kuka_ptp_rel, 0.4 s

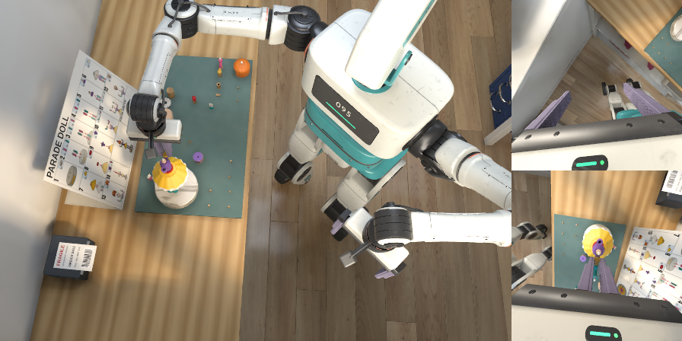R joints 95 49 -84 88 -87 100 -4, 507 -294 268, 0 0 -100, 68 -73 0, 13. L joints -18 133 42 113 -46 88 -136, 358 258 403, 0 0 -100, 0 -100 0, 128. Torso joints 388. Base. Camera 663 206 1436, -24 -23 -94, -73 69 2

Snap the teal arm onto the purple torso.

R: PTP_REL {A1 -0.09, A2 -0.03, A3 -0.02, A4 -0.08, A5 -0.05, A6 -0.08, A7 -0.05}
R: GRIP(0.0)
L: PTP_REL {A1 -0.10, A2 0.06, A3 -0.01, A4 -0.05, A5 -0.02, A6 -0.06, A7 -0.02}
